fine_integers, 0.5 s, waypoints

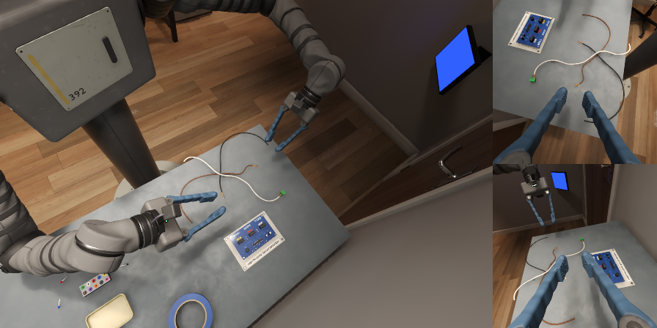R 469 -13 193, 30 82 -48, 94 -34 1, 26. L 464 285 118, -6 -56 -82, -99 16 -4, 30. Camera 574 -141 769, -18 42 -89, 78 62 13
46871,-1293,19317,-18784,-13293,-11212,2643,46355,28542,11838,17042,-20278,5694,3012

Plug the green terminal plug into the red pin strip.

52976,9292,12319,-19892,-15008,-9212,2643,38308,33168,15833,21142,-15941,7564,3012
